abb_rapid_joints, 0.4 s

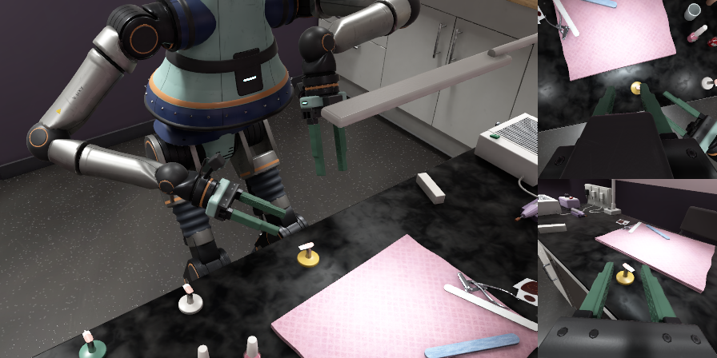R joints 0 53 -31 118 -139 12 3, 461 -146 90, 74 62 -27, 64 -77 0, 43. L joints 100 9 -93 91 -107 77 -100, 506 -52 214, 46 -13 -88, -11 -99 9, 39. Torso joints 292. Camera 1106 -625 793, -65 47 -60, 57 82 1
T_ROB_R: MoveAbsJ [0.3,52.9,-30.6,118.5,-139.3,11.7,3.0], vmax, fine, tool0;
T_ROB_R: g_MoveTo 43.5;
T_ROB_L: MoveAbsJ [99.6,8.8,-92.6,90.7,-106.9,77.4,-100.0], vmax, fine, tool0;
T_ROB_L: g_MoveTo 39.3;
Set_torso [292.3];

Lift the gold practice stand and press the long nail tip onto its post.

T_ROB_R: MoveAbsJ [-0.1,53.7,-29.2,120.0,-139.0,12.7,3.6], vmax, fine, tool0;
